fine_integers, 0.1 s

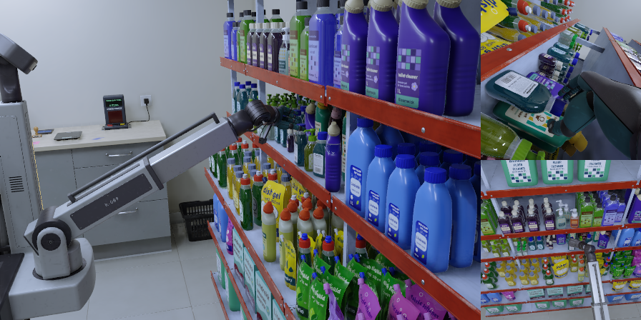R 903 128 468, 94 0 -35, 0 100 0, 53, tips 15 13 122, 21 82 123, 4 82 123, -12 82 119, -28 82 106. Base. Camera 313 -1483 832, 22 94 -27, 97 -23 -4
90257,12781,46791,31,19255,6,5333,1529,1328,12202,2091,8152,12285,426,8169,12283,-1203,8204,11942,-2777,8200,10634,0,0,0

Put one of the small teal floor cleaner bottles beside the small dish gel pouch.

90812,12809,46786,-12,19268,103,5352,1534,1314,12166,2119,8196,12283,422,8158,12278,-1207,8183,11941,-2778,8325,10626,8,-1,-1
